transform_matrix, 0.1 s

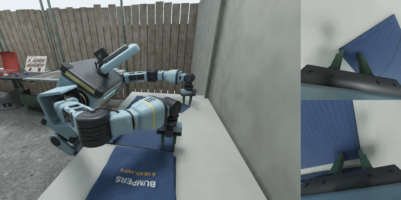R 581 -228 22, 0 -1 -100, 100 1 0, 40. L 700 272 26, 0 -1 -100, -97 -22 0, 40. Base. Camera 590 -751 481, -17 90 -39, 98 18 0
right matrix: -0.014 1.000 0.001 0.581 1.000 0.014 -0.011 -0.228 -0.011 0.000 -1.000 0.022; gripper: 0.040
left matrix: 0.222 -0.975 -0.001 0.700 -0.975 -0.222 -0.006 0.272 0.006 0.003 -1.000 0.026; gripper: 0.040
base: 0.000 0.000 0.000

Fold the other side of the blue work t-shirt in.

right matrix: -0.015 1.000 0.001 0.581 1.000 0.015 -0.010 -0.228 -0.010 0.001 -1.000 0.016
left matrix: 0.221 -0.975 -0.001 0.701 -0.975 -0.221 -0.007 0.271 0.006 0.002 -1.000 0.018
